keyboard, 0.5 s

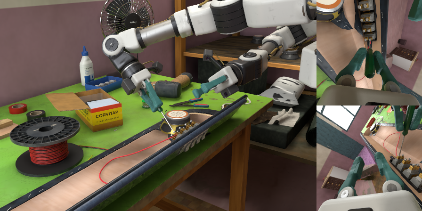R 103 254 785, -76 13 -63, -46 58 67, 22. L -15 299 813, 54 71 -46, 27 -66 -70, 11. Camera 423, -1 35 94, 100 3 0

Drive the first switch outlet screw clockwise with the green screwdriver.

L> d2 r2 s2 i32 e41 l26 x11
